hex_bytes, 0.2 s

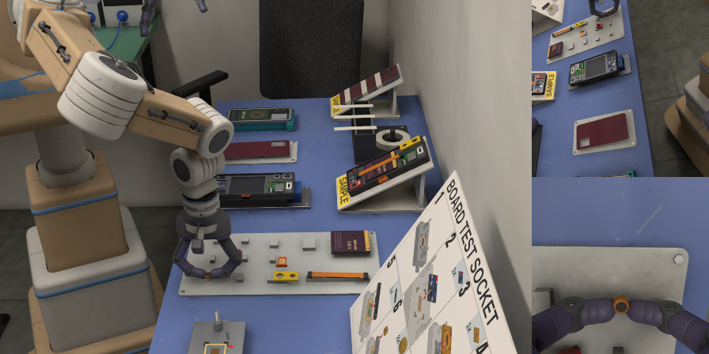R -150 793 993, -3 100 1, -100 -3 8, 7, tips 0 -12 131, 0 12 132. L -236 499 1536, 17 67 -73, -93 35 11, 126, tips 0 75 146, 0 -74 147. Base. Camera 800, -3 51 86, 100 6 0

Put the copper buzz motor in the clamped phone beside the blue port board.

800800800800800800FFF80080F7DB8007CD7CB800800800800800800000800800800800800800800800800
